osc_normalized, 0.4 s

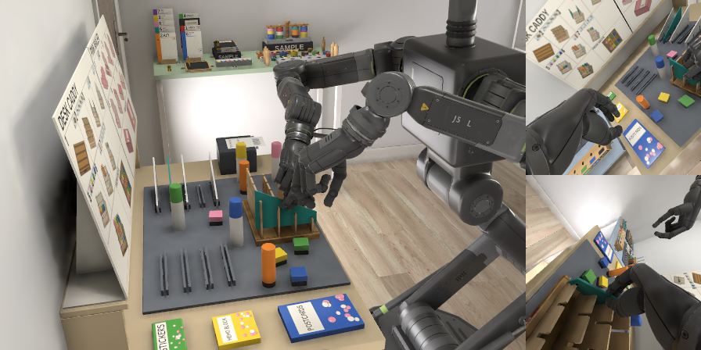R 450 99 103, 43 13 -89, 0 99 15, 0, tips 15 39 124, 23 52 126, 6 54 125, -10 44 56, -22 42 50. L 451 339 239, 0 0 -100, -97 25 0, 14, tips 15 -32 125, 23 -62 125, 6 -61 126, -10 -40 66, -21 -39 59. Base. Camera 693 1106 676, -17 -88 -44, -98 19 -2

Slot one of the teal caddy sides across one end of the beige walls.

[0.000, -0.004, -0.099, 0.000, 0.000, 0.000, 1.00, 0.000, 0.000, 0.000, 0.000, 0.000, 0.000, 0.000, 0.000, 0.000, 0.000, 0.000, 0.000, 0.000, 0.000, 0.000, 0.000, 0.000, 0.000, 0.000, 0.000, 0.000, 0.71, 0.000, 0.000, 0.000, 0.000, 0.000, 0.000, 0.000, 0.000, 0.000, 0.000, 0.000, 0.000, 0.000, 0.000, 0.000, 0.000, 0.000, 0.000]
